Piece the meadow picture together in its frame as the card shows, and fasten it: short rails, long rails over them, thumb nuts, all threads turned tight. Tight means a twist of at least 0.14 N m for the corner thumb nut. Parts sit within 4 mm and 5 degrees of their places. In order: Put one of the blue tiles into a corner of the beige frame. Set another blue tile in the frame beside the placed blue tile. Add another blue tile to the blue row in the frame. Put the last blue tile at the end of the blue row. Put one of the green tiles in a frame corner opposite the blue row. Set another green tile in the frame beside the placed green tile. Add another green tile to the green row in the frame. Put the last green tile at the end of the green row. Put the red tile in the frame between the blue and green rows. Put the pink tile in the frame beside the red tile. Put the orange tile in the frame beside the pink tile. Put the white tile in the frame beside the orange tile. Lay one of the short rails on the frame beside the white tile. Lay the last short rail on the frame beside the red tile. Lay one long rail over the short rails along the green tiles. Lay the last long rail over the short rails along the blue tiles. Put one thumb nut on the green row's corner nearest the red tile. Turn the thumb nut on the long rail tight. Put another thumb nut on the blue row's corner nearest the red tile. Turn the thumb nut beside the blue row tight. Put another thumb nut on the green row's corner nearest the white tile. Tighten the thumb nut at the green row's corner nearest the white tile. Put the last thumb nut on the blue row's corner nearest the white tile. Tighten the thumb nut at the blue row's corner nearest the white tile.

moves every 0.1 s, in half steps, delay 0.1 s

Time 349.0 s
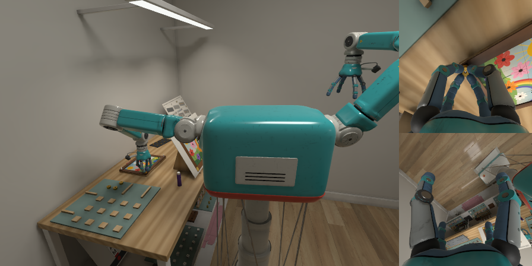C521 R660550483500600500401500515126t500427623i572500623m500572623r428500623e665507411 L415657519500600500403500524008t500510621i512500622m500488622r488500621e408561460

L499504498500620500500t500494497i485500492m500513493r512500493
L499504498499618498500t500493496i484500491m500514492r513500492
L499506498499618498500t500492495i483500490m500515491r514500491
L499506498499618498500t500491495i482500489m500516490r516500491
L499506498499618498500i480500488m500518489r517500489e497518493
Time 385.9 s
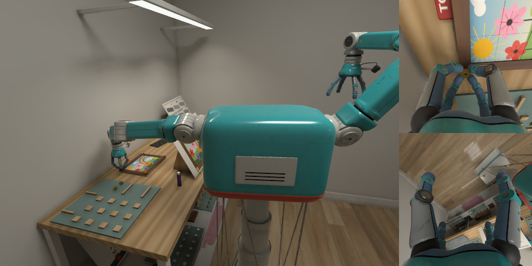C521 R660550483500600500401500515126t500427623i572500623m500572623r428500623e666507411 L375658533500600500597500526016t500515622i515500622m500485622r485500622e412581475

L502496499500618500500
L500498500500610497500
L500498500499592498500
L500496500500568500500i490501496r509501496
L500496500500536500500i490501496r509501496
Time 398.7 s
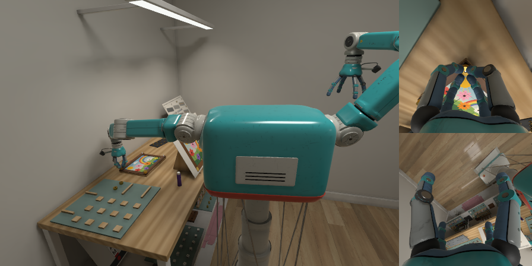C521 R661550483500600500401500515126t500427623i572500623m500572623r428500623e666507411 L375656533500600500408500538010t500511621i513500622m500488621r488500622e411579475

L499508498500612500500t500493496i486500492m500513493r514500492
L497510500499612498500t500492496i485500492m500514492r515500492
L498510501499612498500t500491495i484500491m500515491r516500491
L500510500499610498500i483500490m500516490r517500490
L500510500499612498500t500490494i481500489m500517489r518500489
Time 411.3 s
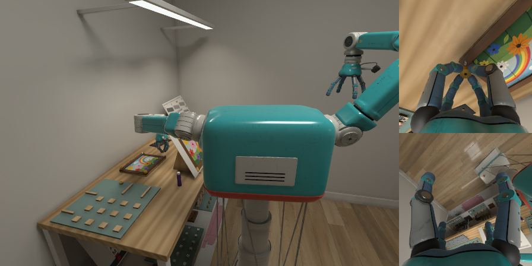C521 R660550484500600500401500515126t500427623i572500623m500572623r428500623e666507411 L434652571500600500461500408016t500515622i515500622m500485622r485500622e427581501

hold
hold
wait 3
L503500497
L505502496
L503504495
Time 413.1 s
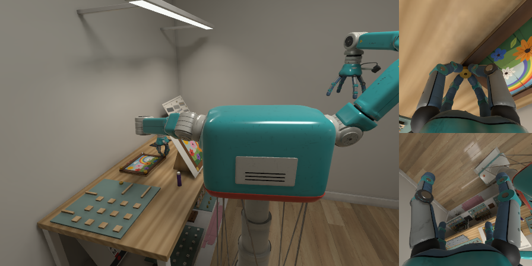C521 R660550483500600500401500515126t500427623i572500623m500572623r428500623e666507411 L434657570500600500460500408017t500516622i516500622m500485622r485500622e428584501

L500500500500548500500t500492496i491501496m501511495r510501495
L500500500499576498500i491501496m501511495r510501495
L500500500499600498500i491501496m501511495
L500500500502610499500i491501496m501511495r510501496
L499500498502612499500i491501496m501511495r510501496
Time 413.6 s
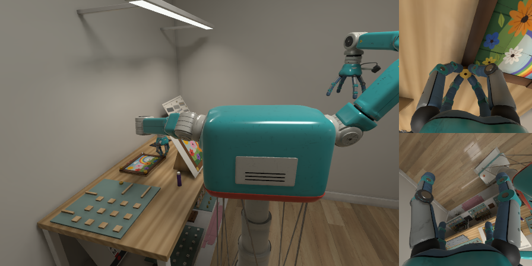C521 R660550483500600500401500515126t500427623i572500623m500572623r428500623e666507411 L434657570500600500418500443016t500516622i515500622m500486622r485500622e428584501

L499500498500614500500i491501496m501511495r509501496
L500500500500612500500i491501496m501511495r510501495
L500500500499614498500i491501496m501511494r510501495
L500500500499612498500i491501496m501511494r509501495
L500500500500612500500i491501496m502511494r509501495
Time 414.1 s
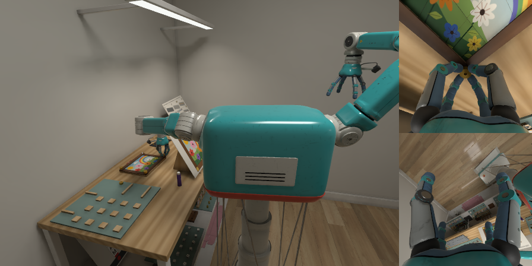C521 R660550483500600500401500515126t500427623i572500623m500572623r428500623e666507411 L434657570500600500409500542016t500515622i515500622m500486622r485500622e428584501

L500500500500612500500i491501496m502511495r509501496
L498500501502614499500i491501496m502511495r509501496
L498500501500614497500i491501496m502511495r509501496
L500500500499612498500i491501496m502511495r509501496
L500500500500612500500i491501496m502511495r510501496
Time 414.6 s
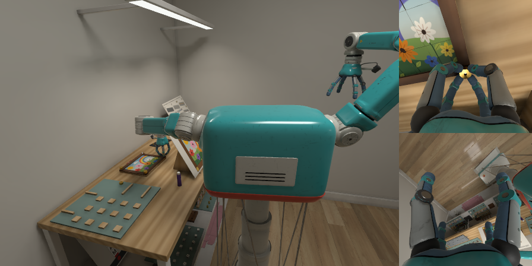C521 R660550483500600500401500515126t500427623i572500623m500572623r428500623e666507411 L434657570500600500490500600016t500515622i515500622m500485622r485500622e428583501

L500500500500612500500i491501496m502511495r510501496
L500500500502614499500i491501496m502512495r510501496
L500502500499614498500i491501496m502512494r510501495
L500502500499612498500i491501496m502512494r510501495
L500500500499612498500i491501496m502511494r510501495
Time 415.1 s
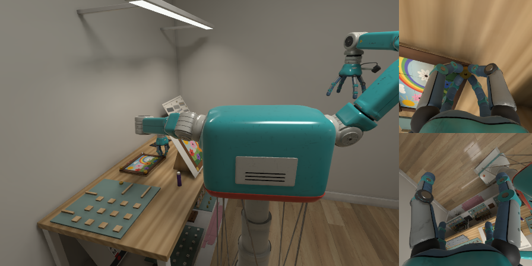C521 R660550483500600500401500515126t500427623i572500623m500572623r428500623e666507411 L434657570500600500581500558016t500515622i515500622m500485622r485500622e428583501

L500500500500614497500i491501496m502511494r510501495
L500500500502614499500i491501496m502511494r510501495
L500500500500612500500i491501496m502511495r510501496
L500500500500612500500i491501496m502511495r510501495
L500500500499610498500i491501496m502511495r510501495
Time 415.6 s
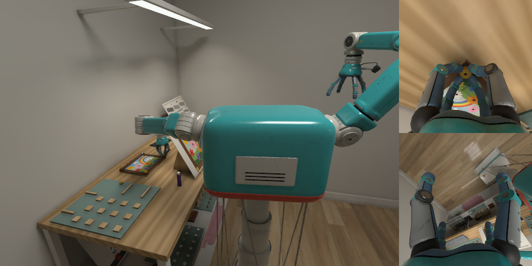C521 R660550483500600500401500515126t500427623i572500623m500572623r428500623e666507411 L434657570500600500591500459016t500515622i515500622m500486622r485500622e427583501

L500500500499612498500i492501496m502511495r510501495
L500500500500608500500i491501496m502511495r510501495
L502500499500590500500i491501496m502511495r510501495
L502500499500568500500i491501496m502511495r510501495
L500500500499538498500i491501496m502511494r510501495
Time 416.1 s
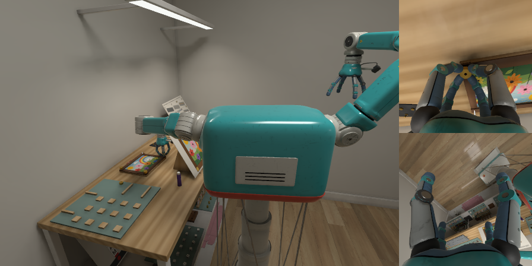C521 R660550483500600500401500515126t500427623i572500623m500572623r428500623e666507411 L434657570500600500519501402016t500515622i515500622m500486622r485500622e427583501

Li491501496m502511494r510501495
L500500500500502500500i491501496m502511495r510501496
Li491501496m502511495r510501495
Lt500494497i493501497m502508497r507501497
L500500500500496500500t500498499i498500499m501503499r503500499
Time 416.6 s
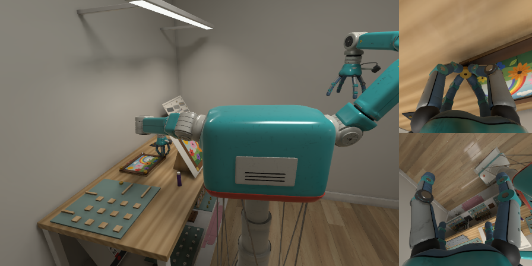C521 R660550483500600500401500515126t500427623i572500623m500572623r428500623e666507411 L434657570500600500501500400016t500515622i515500622m500486622r485500622e428583501

L500500500500484500500t500501500i501500500m500499500r499500500
L502500499500446500500t500502500i502500500m500498500r498500500
L502500499500406500500t500502500i502500500
L499498498500386500500
L499496498501384502500
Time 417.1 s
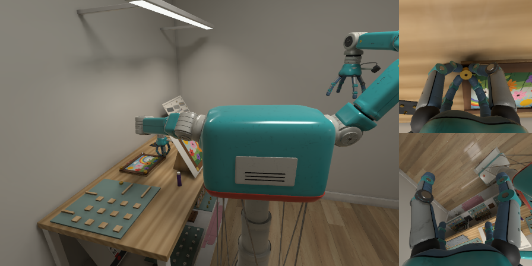C521 R660550484500600500401500515126t500427623i572500623m500572623r428500623e666507411 L434658571500600500548500412021t500518622i517500622m500484622r483500622e428583501

L499494498501384502500
L500494500500384500500
L502496499500382500500i501500500m500498500r499500500
L502496499500384500500t500501501i502500501r498500501
L499496498501384502500m500498500
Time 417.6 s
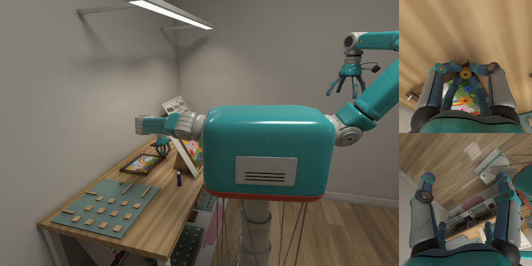C521 R660550483500600500401500515126t500427623i572500623m500572623r428500623e666507411 L434657570500600500600500501022t500518622i518500622m500482622r482500622e428583501

L499496498500384503500
L500496500500384500500t500501500m500498500r499500500
L500496500500382500500i501500500m500499501r499500500
L499498498501382502500t500501500m500499501
L502496499501382502500r499500500
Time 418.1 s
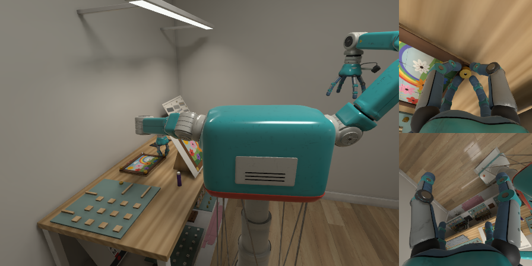C521 R660550484500600500401500515126t500427623i572500623m500572623r428500623e666507411 L434657570500600500545500589026t500520623i520500623m500480623r480500623e428583501

L502496499500384500500
L499496498500384500500
L499498498501386502500
L499498498500384503500
L502498499500384500500
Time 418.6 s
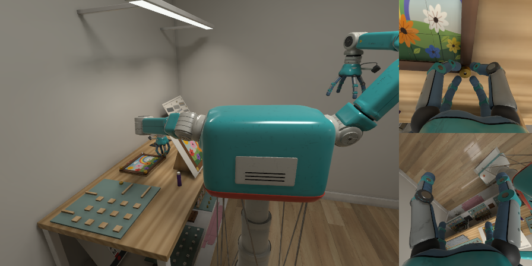C521 R660550483500600500401500515126t500427623i572500623m500572623r428500623e666507411 L434657570500600501443499582027t500520623i520500623m500480623r480500623e427583500

L500496500500382500500
L499496498500382500500
L500498500501384502500
L500498500500384503500e503494503
L502498499500382500500
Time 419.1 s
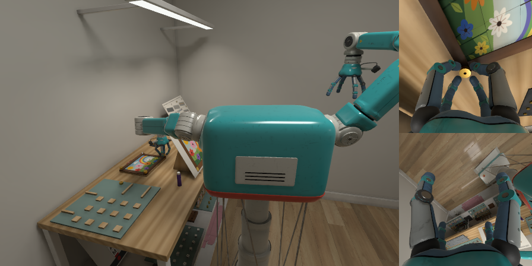C521 R660550483500600500401500515126t500427623i572500623m500572623r428500623e666507411 L434657570500600500401500488027t500520623i520500623m500480623r480500623e427584500

L499496498500384500500
L500498497500388500500
L500498500500406500500
L500498500500434500500
L502496499500464500500
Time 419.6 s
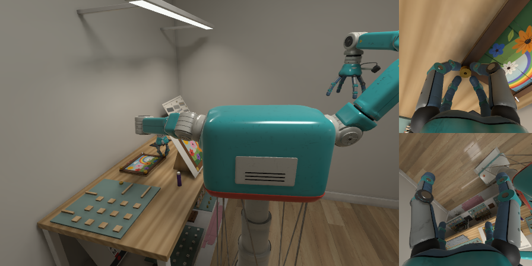C521 R660550483500600500401500515126t500427623i572500623m500572623r428500623e666507411 L434657570500600500453500412027t500520623i520500623m500480623r480500623e428583501

hold
L499498498500498500500
hold
Lt500496500i496500500m500505500r504500500
Lt500495500r505500500
L500498500500502500500i495500500m500505500
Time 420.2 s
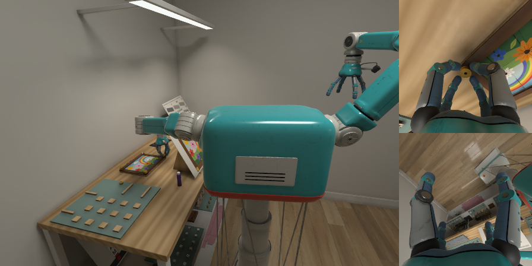C521 R660550483500600500401500515126t500427623i572500623m500572623r428500623e666507411 L434657570500600500463500407026t500520623i520500623m500480623r480500623e428583501

L500498500500508500500t500498499i497500499m500504498r503500499
L500498500500518500500t500495498i493500497m500508496r507500497
L500498500500556500500t500492496i489500494m500512494r511500494
L499496498500594500500t500491496i488500494r511500494
L499496498502612499500i489500495
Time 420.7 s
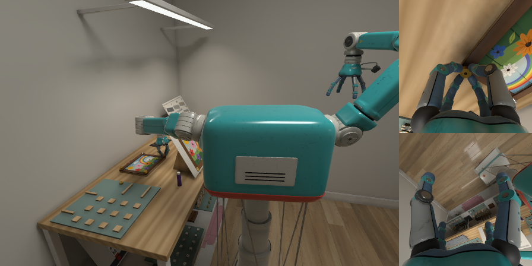C521 R660550483500600500401500515126t500427623i572500623m500572623r428500623e666507411 L434657571500600500445500417016t500516623i515500622m500486622r485500622e428583501

L499496498502616499500
L500496497500616500500
L500496497500616500500
L500496500499618498500
L500496500499616498500
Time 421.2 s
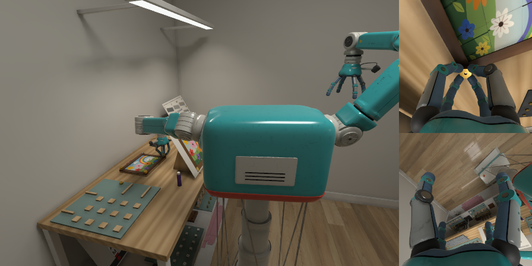C521 R660550484500600500401500515126t500427623i572500623m500572623r428500623e666507411 L434657570500600500400500508016t500515623i515500622m500486622r485500622e427583500

L502496499500616500500
L502496499502618499500
L500496500500616497500
L500496500499616498500
L500496500500618500500
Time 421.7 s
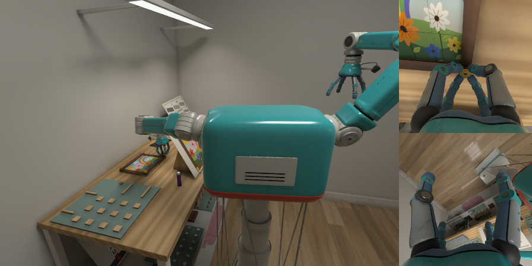C521 R660550483500600500401500515126t500427623i572500623m500572623r428500623e666507411 L434657570500600500460500591016t500515623i515500622m500486622r486500622e428583501

L502496499502618499500
L500496497502618499500
L500496497500616500500
L500496500500616500500
L500496500499618498500
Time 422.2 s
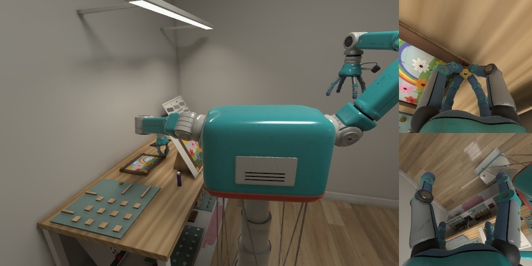C521 R660550483500600500401500515126t500427623i572500623m500572623r428500623e666507411 L434657570500600500562500578016t500515623i515500622m500486622r485500622e427583500

L500496500499616498500
L500496497499618498500
L500496497500616500500
L499496498500616500500
L500496500499616498500
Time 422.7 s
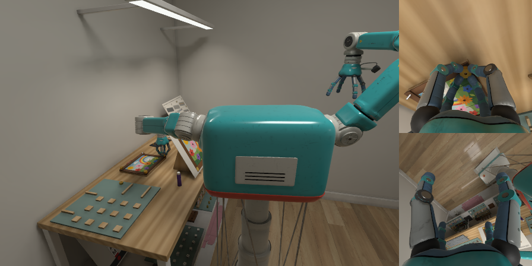C521 R660550484500600500401500515126t500427623i572500623m500572623r428500623e666507411 L434657570500600500598500482016t500515623i515500622m500486622r485500622e428583501

L500496500499614498500t500492496i490501495r509501496
L500496497502616499500
L500496497502612499500
L499496498500594500500
L500496500500568500500
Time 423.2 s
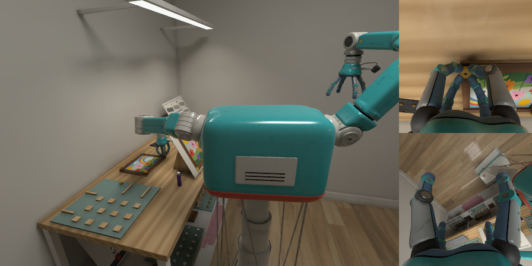C521 R660550484500600500401500515126t500427623i572500623m500572623r428500623e666507411 L434657570500600501531501405016t500515623i515500622m500486622r485500622e427583500

L500496500500536500500
L500496497500512500500
hold
hold
L500496500
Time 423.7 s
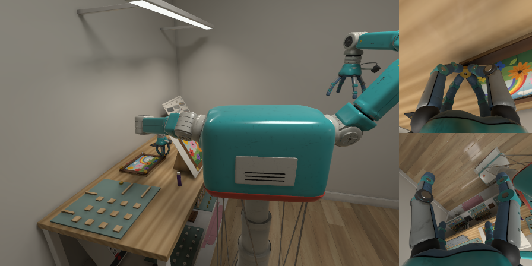C521 R660550484500600500401500515126t500427623i572500623m500572623r428500623e666507411 L434657570500600500500500400016t500515623i515500622m500486622r485500622e427583500

hold
Lt500496498i495501498m500505498r505501498
L500496500500496500500t500499500i499500500m500501500r501500500
L499496498500468500500t500502500i502500500m500498500r498500500
L499496498500424500500t500503500i503500500m500497500r497500500
L499498498500396500500
L502498499500384500500m500498500r498500500
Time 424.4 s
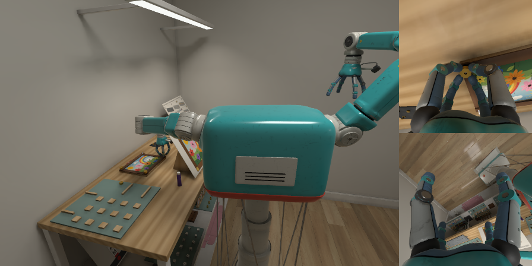C521 R660550483500600500401500515126t500427623i572500623m500572623r428500623e666507411 L434657570500600500526500404020t500517623i517500623m500484623r483500623e427583501

L502498499498384501500
L500498497500384503500t500501500i501500500m500498500r499500500
L499498498501384502500i502500500m500498500r498500500
L499496498501384502500t500501500m500498500
L500496500500382500500t500501500
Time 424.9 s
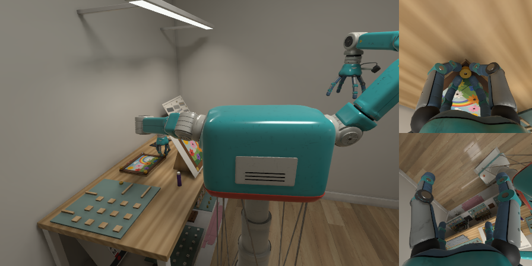C521 R660550484500600500401500515126t500427623i572500623m500572623r428500623e666507411 L434657570500600500597500477024t500519623i519500623m500481623r481500622e427583501

L500496500500382500500
L500498500501384502500
L499498498501382502500
L500498497501382502500
L502496499500384500500
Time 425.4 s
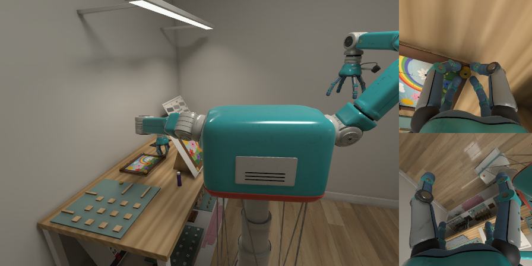C521 R660550483500600500401500515126t500427623i572500623m500572623r428500623e666507411 L434657571500600500565500576027t500520623i520500623m500480623r480500623e428583501

L500496500500384500500
L500498500501384502500
L500498497501382502500
L500498497500382500500
L499498498500382500500
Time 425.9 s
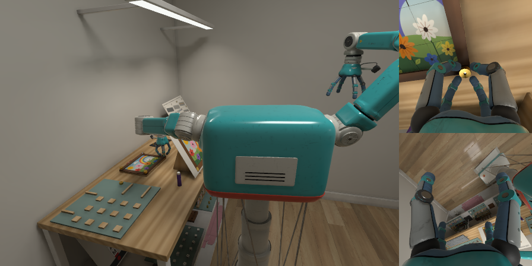C521 R660550484500600500401500515126t500427623i572500623m500572623r428500623e666507411 L434657570500600500464500593027t500520623i520500623m500480623r480500623e427583500

L500498500498384501500
L500496500498384501500
L500496500501382502500
L499498498501384502500
L499498498500384500500
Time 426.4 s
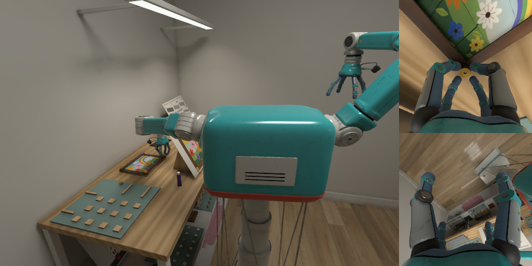C521 R660550484500600500401500515126t500427623i572500623m500572623r428500623e666507411 L434657571500600500401500511027t500520623i520500623m500480623r480500623e428584501

L502498499500384500500
L502498499501382502500
L499496498501396502500
L499496498500420500500e501494504
L500498500500448500500
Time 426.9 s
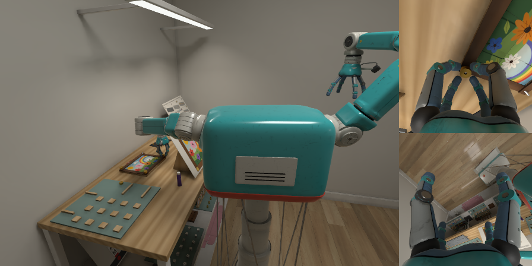C521 R660550483500600500401500515126t500427623i572500623m500572623r428500623e666507411 L434657570500600501441500419027t500520623i520500623m500480623r480500623e427584500

L500498500500476500500
hold
hold
L499498498500502500500t500496500i497500500m500504500r503500500
L500498500500504500500i496500500
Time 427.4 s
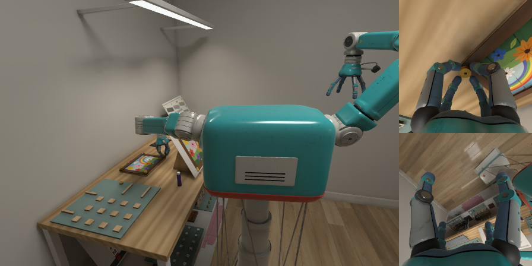C521 R660550483500600500401500515126t500427623i572500623m500572623r428500623e666507411 L434657570500600500462500408027t500520623i520500623m500480623r480500623e428583501

L502498499500508500500t500496500m500504500r504500500
L502498499500518500500t500497500i496500500m500503500r504500500
L499498498500556500500t500497498i497500498m500504498r503500498
L500498500500594500500t500494497i492500496m500509495r507500496
L500498500499612498500t500492496i489500494m500512493r511500494
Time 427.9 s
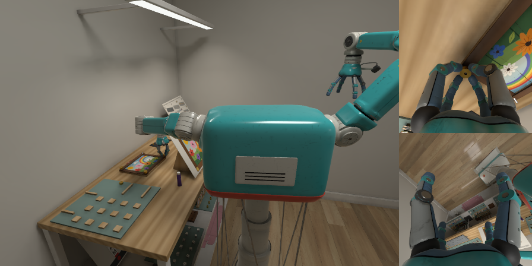C521 R660550483500600500401500515126t500427623i572500623m500572623r428500623e666507411 L434657570500600500443500418019t500516623i516500623m500484623r484500623e428583501

L500498500499616498500r509500496
L499496498502616499500m500510495
L499496498502616499500
L499496498500616500500
L500496500500616500500
